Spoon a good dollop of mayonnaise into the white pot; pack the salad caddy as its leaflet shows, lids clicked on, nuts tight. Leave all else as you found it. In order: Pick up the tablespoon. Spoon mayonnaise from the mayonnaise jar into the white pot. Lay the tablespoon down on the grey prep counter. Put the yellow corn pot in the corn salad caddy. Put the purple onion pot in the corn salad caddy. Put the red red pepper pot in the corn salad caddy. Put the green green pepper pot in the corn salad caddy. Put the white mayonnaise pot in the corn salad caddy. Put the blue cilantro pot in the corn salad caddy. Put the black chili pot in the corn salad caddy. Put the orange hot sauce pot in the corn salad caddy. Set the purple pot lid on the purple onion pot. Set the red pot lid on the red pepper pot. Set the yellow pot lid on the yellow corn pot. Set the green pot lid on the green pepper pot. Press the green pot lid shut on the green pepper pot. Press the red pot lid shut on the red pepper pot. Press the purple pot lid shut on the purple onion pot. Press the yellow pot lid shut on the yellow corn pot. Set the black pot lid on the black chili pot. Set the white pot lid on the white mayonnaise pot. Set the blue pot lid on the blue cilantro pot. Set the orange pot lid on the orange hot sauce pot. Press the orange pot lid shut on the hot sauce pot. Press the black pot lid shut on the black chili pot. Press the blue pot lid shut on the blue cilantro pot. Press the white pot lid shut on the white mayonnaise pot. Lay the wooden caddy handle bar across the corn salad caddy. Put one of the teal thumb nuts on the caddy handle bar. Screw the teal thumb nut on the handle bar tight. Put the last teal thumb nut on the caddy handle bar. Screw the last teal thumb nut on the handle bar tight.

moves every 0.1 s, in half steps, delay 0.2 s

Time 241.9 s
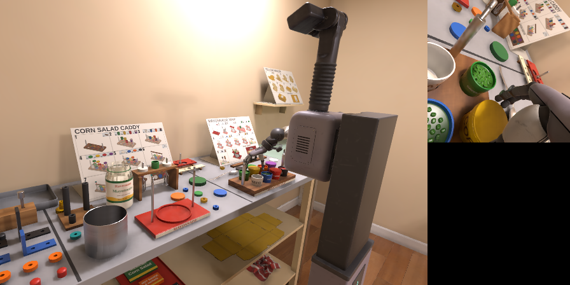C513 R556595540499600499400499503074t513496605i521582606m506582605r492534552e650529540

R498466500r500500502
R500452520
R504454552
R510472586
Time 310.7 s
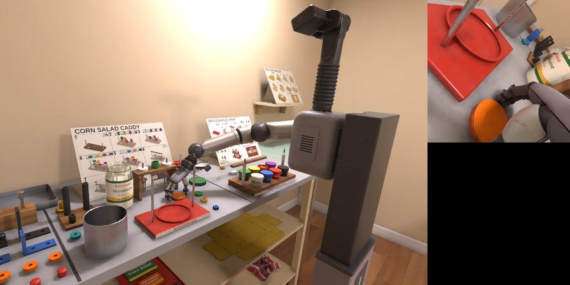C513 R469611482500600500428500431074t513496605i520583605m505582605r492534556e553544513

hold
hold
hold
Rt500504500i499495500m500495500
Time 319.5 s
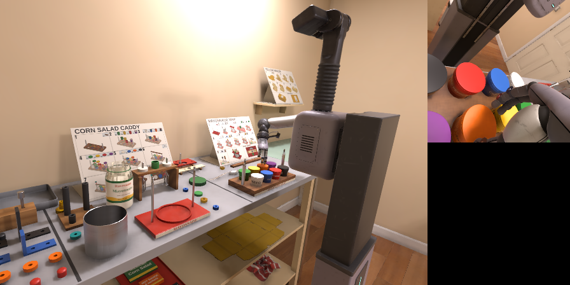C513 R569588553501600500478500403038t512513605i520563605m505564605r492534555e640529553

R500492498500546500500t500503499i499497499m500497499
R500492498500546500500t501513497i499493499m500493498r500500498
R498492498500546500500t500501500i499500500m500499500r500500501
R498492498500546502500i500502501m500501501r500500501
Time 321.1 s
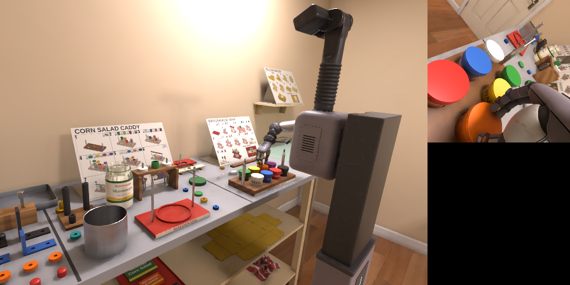C513 R569592553499600501427500431031t512516604i519559605m505560605r492534556e651530548

R514484502i501503501
R536466498t501503500
R568456494t501504500i500499500m500499500
R598464488t500499500i500499500
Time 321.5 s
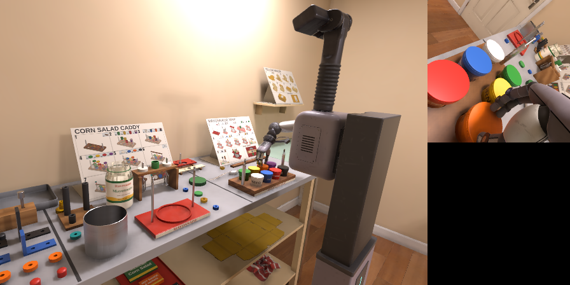C513 R571591554501600500428500431030t513519604i520562606m505561605r492534556e653530547

R614480486
R618496488e586516422
R596510490
R566530494
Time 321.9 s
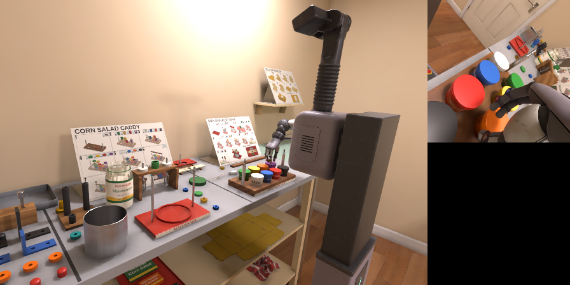C513 R588587552500600500428500431030t513518604i520561606m505560605r492534556e667532536

R534540496
R512542498
R502540498
R498536500
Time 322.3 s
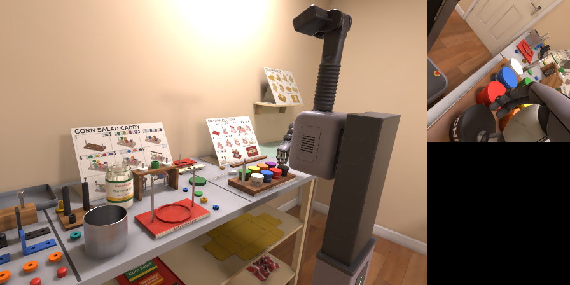C513 R596592551500600500428500431030t513518604i520561606m505560605r492534556e671533531

R500538500
R500538502t500502500i499501500m500501500
R502526504t500504500i499500500m500499500
R502504504t501511499i499497500m500497500r500500498
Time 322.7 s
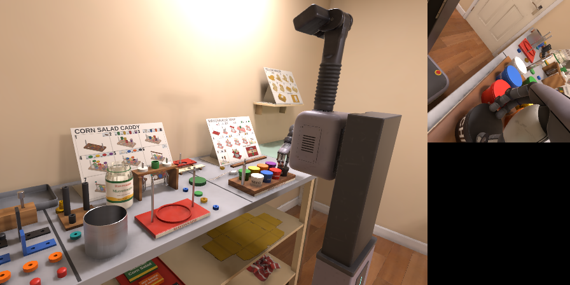C513 R596592551500600501428500431031t512515604i520559605m505559604r492534556e671533531

R492484496t502518496i499493499m500493498
R474464480t502522494i499490498m500491497r500500497
R450456454t501513497i500494499m500496499
R426464428t499487504i501507502m500508503r500500502
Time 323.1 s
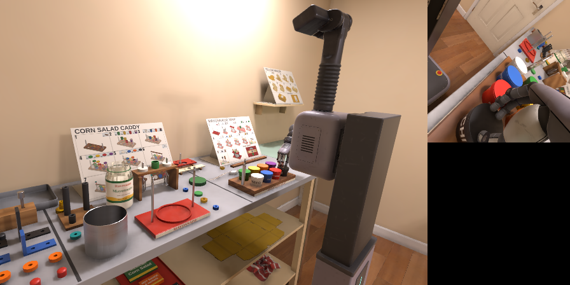C513 R596592551501600500428500431015t514527602i519555604m505555603r492534554e671533531

R414482416
R432492436m500507502
hold
Rt500498500
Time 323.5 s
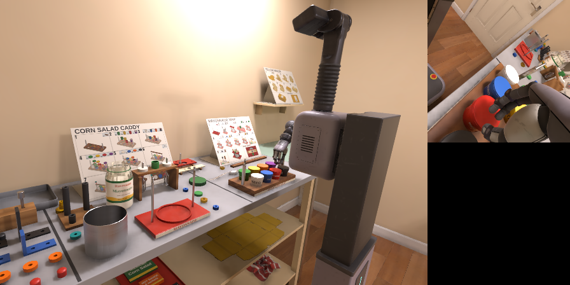C513 R585587540501600500428501431025t513521604i520559605m505560605r492534555e667532535

R496500494
hold
hold
R476500478
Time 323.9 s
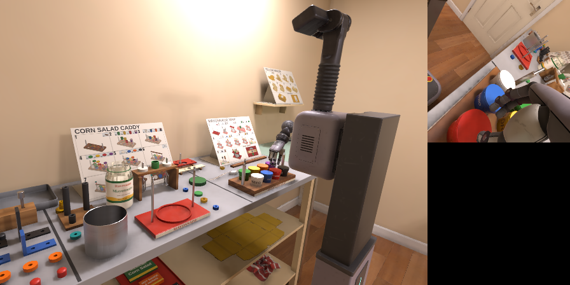C513 R582587538500600500428500431030t513518605i520560606m505561605r492534555e666532536

R454500458
R434502438
R428506432
R444522446
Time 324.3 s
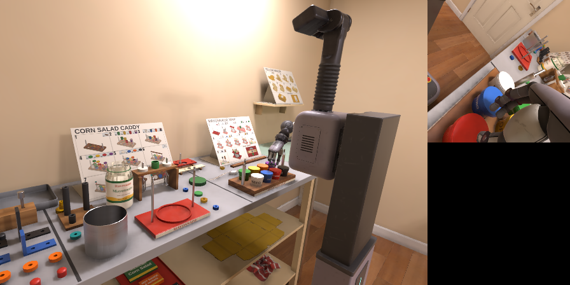C513 R578587534500600500428500431030t513518605i520560606m505561605r492534555e663532540

R464538466
R484544484
R494540494
R498536496
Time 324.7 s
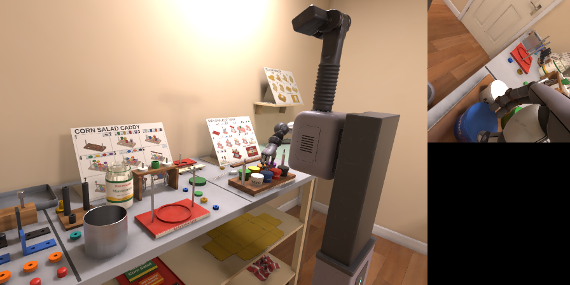C513 R569592526501600500428500431030t513518605i520560606m505561605r492534555e656531545

R500540498
Rt500502500i500502500
R502536502i500504500
R502516502t501504500m500503501
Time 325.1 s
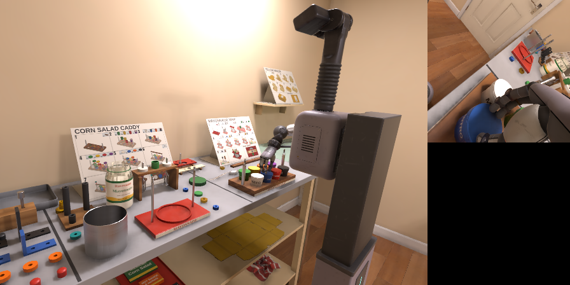C513 R569592525500600501427501431031t512515604i520558605m505559605r492534555e655531546

R498494500t501503500i500503501m500501501
R480474484t501508499i500499501m500497500r500500499
R458460462t501514497i500494499m500493498r500500497
R434460440t500500501i500501500m500501500r500500501
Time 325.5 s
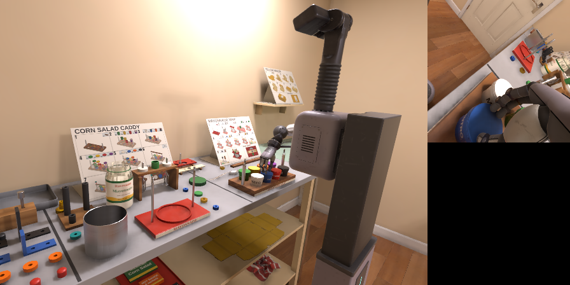C513 R569592526501600500428501431030t512517604i520560605m505560605r492534555e655531546

R424478430t500495501r500500501e412488544
R434508442
R456532460
R478544478
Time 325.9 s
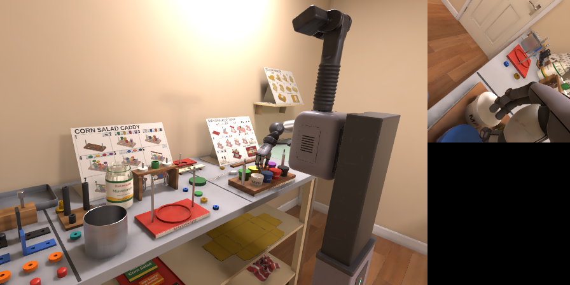C513 R558588516501600500428501431028t513519604i520560605m505560605r492534555e642529552

R492542490
R498538494
R498538498
R500540498
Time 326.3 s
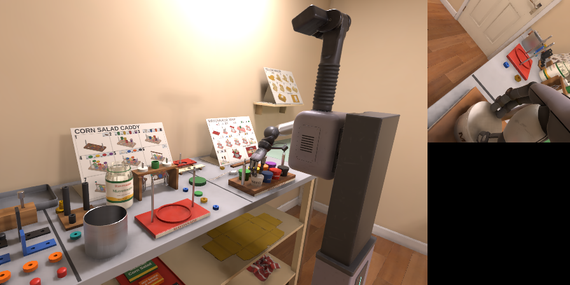C513 R555592514500600500428500431030t513517604i520560605m505560605r492534555e638530554

R500536500t500505500i500501500m501500500
R500520502t501512498i500498500m500497499r500500498
R502498502t502520496i500495499m500494498
R500474502t502524495i500492499m500492498r500500497
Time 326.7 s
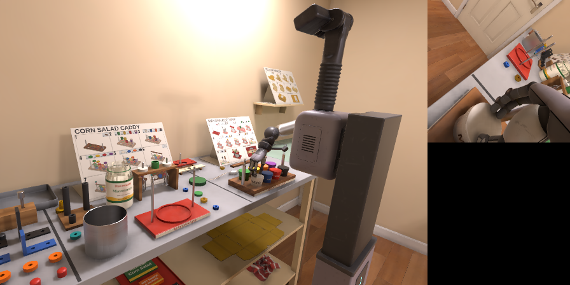C513 R555592513500600501428501431031t512515604i519558604m505559604r492534555e637530554

R500452502
R500450498t499488504i501506502m500507503r500500502
R502466496t498482505m500509503
hold
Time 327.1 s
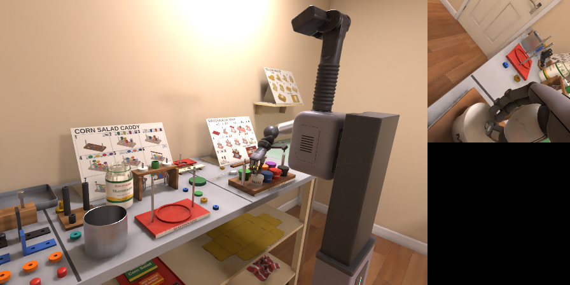C513 R555589514501600500428500431002t514537600i519551603m505551602r492534552e638528553

hold
hold
hold
hold
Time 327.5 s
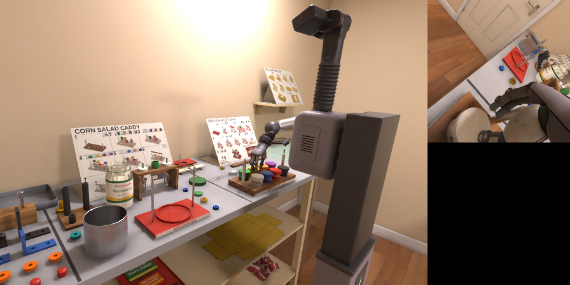C513 R555586513500600500428500431029t512518605i520560605m505560605r492534555e639527553

R498500498
hold
R496502498
hold
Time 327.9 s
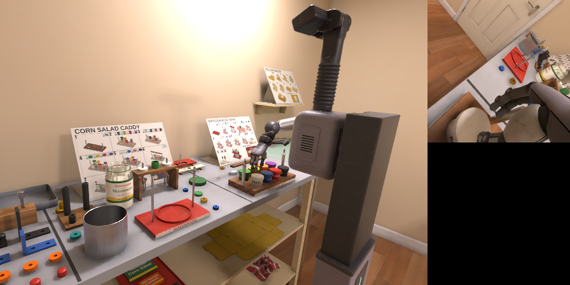C513 R555586513500600500428500431030t512518605i520560605m505560605r492534555e639527553

hold
hold
R510496512500508500500t501497500i500503500m500504500
R520490526500516500500t501495500i500505500m500505500
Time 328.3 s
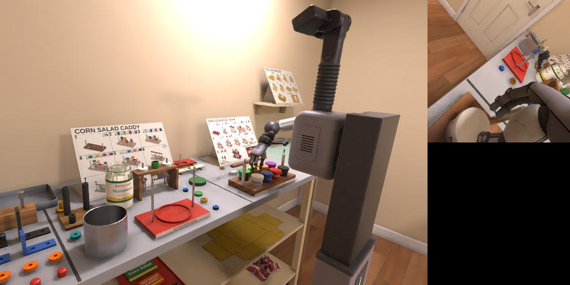C513 R555586513500600500428500431030t512518605i520560605m505560605r492534555e638527553

R536484544500528500500
R546480556500536500500t500497500
R554478566502542500500
R556478572502544500500
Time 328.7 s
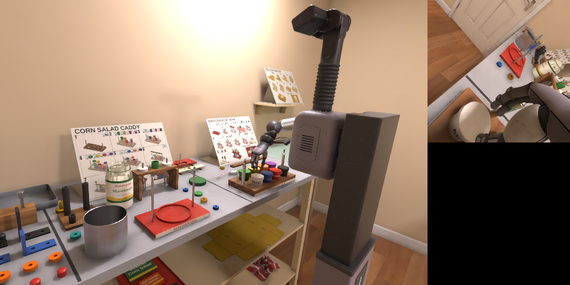C513 R558585518500600500421500438039t513514605i520565606m505565605r492534555e648528550

R558478574500544500500
R556478574500544500500
R558476574500546500500
R558476574500546498500
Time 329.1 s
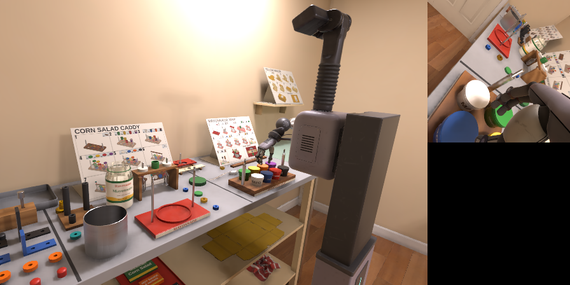C513 R568581530500600500409500459040t513513605i520565606m505565605r492534555e663531539

R558476574500546498500
R556476574502546500500
R556478572502544500500e536510448
R552480570502542500500
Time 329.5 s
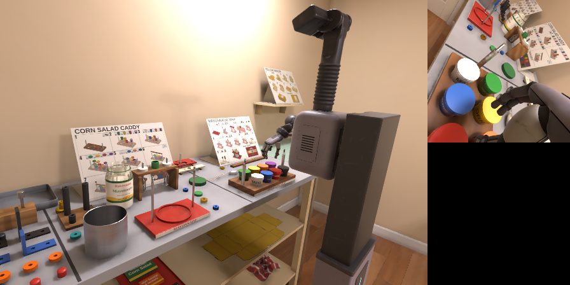C513 R577577542500600500401500483040t513513605i520565606m505565605r492534555e672535529

R544482558500536498500
R534486544500528500500
R520492526
hold
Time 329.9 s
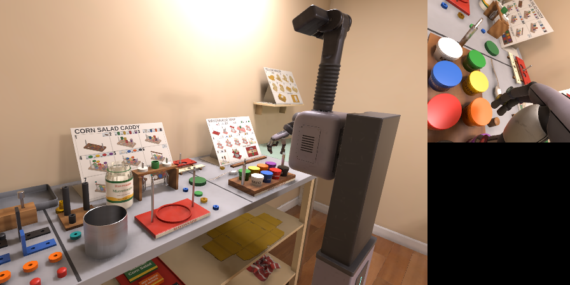C513 R586574553500600500400500506040t513513605i520565606m505565605r492534555e676536523

hold
hold
R498498500
hold
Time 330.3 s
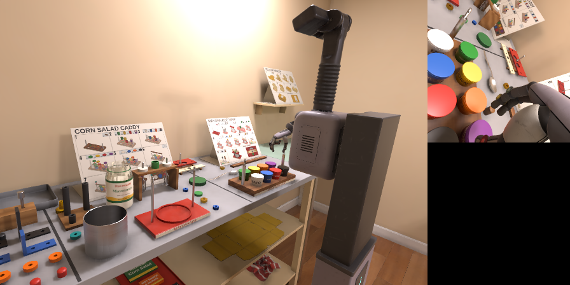C513 R588574555500600500401499511040t513513605i520565606m505565605r492534555e677536522

R494502510500504498500
R486508528500510498500
R478516556500516500500
R468524582500524500500
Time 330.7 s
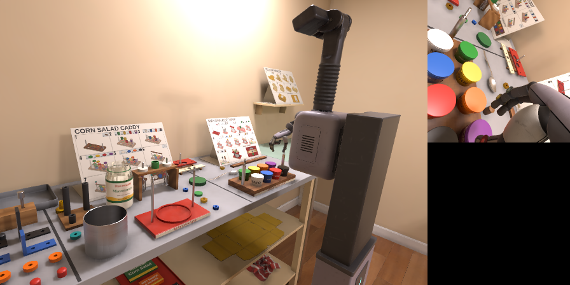C513 R587574557500600500401500513040t513513605i520565606m505565605r492534555e676536523

R460530604500530500500
R456534614500534500500
R454534618502534500500
R456534620502536500500
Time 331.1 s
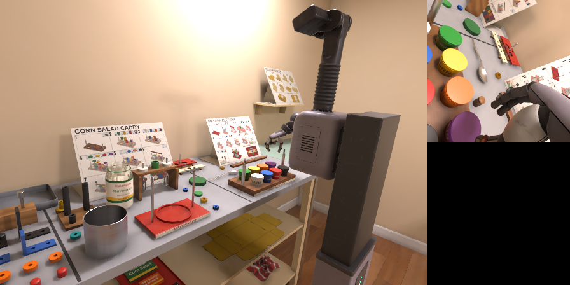C513 R583577569500600500403500525040t513513605i520565606m505565605r492534555e670533532

R456534620502536500500
R456534620502536500500
R454534620502536500500
R454534620502536500500
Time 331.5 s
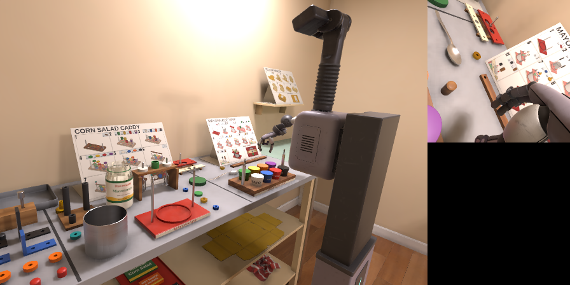C513 R576583588500600500410500543040t513513605i520565606m505565605r492534555e659530543

R456534618502536500500
R456532616502534500500
R462528604502532500500e404508538
R468522584502526500500e418512528
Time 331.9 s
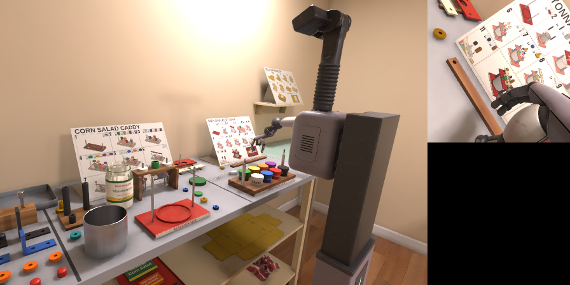C513 R568590610500600500421501562040t513513605i520565606m505565605r492534555e643528552

R478514556502518500500e442512518
Re468506508
hold
R498498502
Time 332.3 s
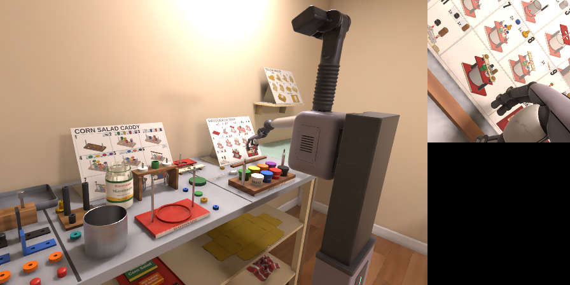C513 R564593621501600500429501570040t513513605i520565606m505565605r492534555e632530555

hold
hold
R500522496
R500544496
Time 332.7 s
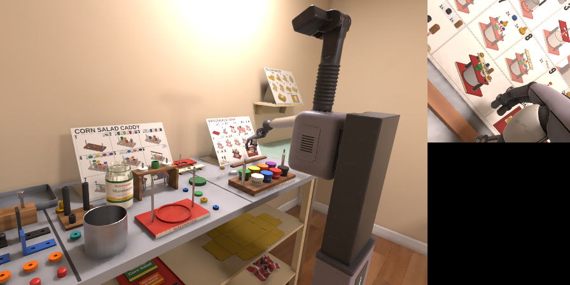C513 R564593622500600500429500571040t513513605i520565606m505565605r492534555e632530555

R500570496
R498578496
R500576496
R500562496500500500500
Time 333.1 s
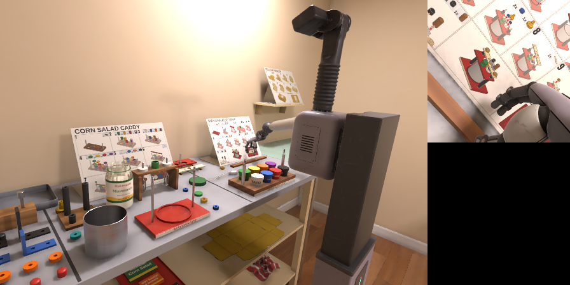C513 R564602622500600500429500571040t513513605i520565606m505565605r492534555e629533556

R500540498
hold
hold
hold
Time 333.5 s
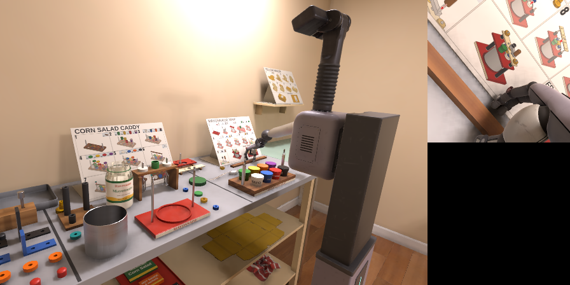C513 R564610622501600500429500571040t513513605i520565606m505565605r492534555e627536556

hold
hold
hold
R500496496
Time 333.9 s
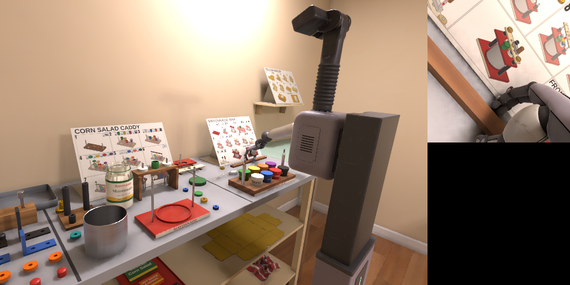C513 R564611622500600500429500571040t513513605i520565606m505565605r492534555e627537556

hold
hold
hold
Rt500505500i500495500m500496500
